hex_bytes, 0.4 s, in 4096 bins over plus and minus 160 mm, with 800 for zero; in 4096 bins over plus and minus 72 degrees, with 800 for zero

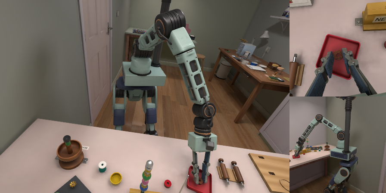R 305 579 320, 9 87 -49, -98 0 -18, 25. Base. Camera 1389, 7 55 83, 99 -13 0

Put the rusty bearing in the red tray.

8068017F5800800800BAF800800800
